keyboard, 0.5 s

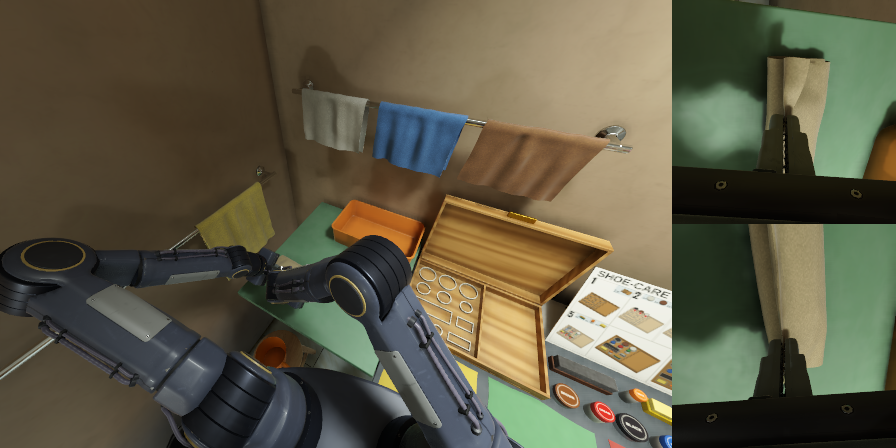R -78 688 379, 25 85 45, 43 -52 74, 2. L -207 689 454, 27 85 46, 43 -53 73, 2. Base. Head 15 45. Camera 736, 0 71 71, 100 0 0

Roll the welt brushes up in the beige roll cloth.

R> a2 f13 s3 i3 l2 z2 L> a2 f13 s3 i3 l2 z2
